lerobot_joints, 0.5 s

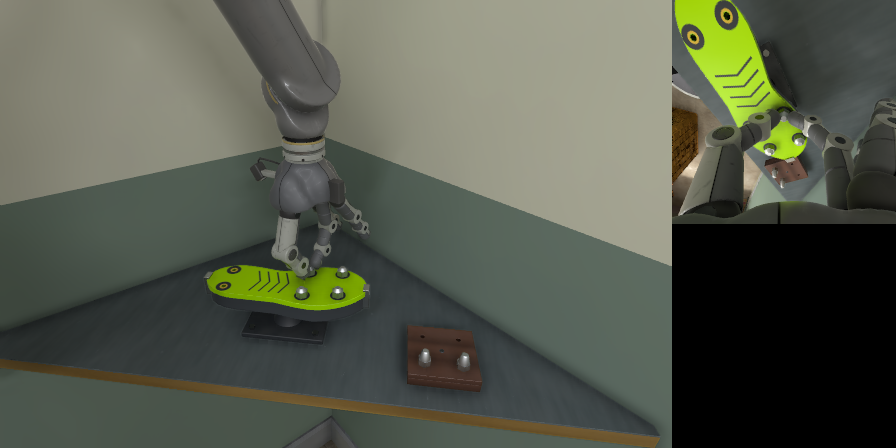R joints -31 41 -11 106 3 39 -20, 551 200 104, 0 0 -100, 93 37 0, 9, tips 0 -17 176, 30 119 162, 0 15 178, -30 119 162. Torso joints 876. Base. Camera 294 -288 461, 47 75 -47, 84 -54 -1
{"j1.pos": -31.3, "j2.pos": 41.4, "j3.pos": -11.3, "j4.pos": 106.0, "j5.pos": 3.2, "j6.pos": 39.4, "j7.pos": -20.3, "grip.pos": 6, "thumb_x.pos": 0.0, "thumb_y.pos": -17.4, "thumb_z.pos": 175.7, "index_x.pos": 30.3, "index_y.pos": 118.6, "index_z.pos": 162.4, "middle_x.pos": 0.0, "middle_y.pos": 15.4, "middle_z.pos": 177.6, "ring_x.pos": -30.3, "ring_y.pos": 119.2, "ring_z.pos": 161.7, "t1.pos": 875.7, "forward.pos": 0.0, "left.pos": 0.0, "turn_left.pos": 0.0}

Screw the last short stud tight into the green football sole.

{"j1.pos": -41.0, "j2.pos": 44.3, "j3.pos": -23.6, "j4.pos": 105.9, "j5.pos": 17.8, "j6.pos": 41.8, "j7.pos": 14.7, "grip.pos": 0, "thumb_x.pos": 0.0, "thumb_y.pos": -12.5, "thumb_z.pos": 174.0, "index_x.pos": 30.3, "index_y.pos": 112.1, "index_z.pos": 167.1, "middle_x.pos": 0.0, "middle_y.pos": 8.9, "middle_z.pos": 175.0, "ring_x.pos": -30.3, "ring_y.pos": 113.5, "ring_z.pos": 165.4, "t1.pos": 876.4, "forward.pos": -0.1, "left.pos": 0.0, "turn_left.pos": 0.0}
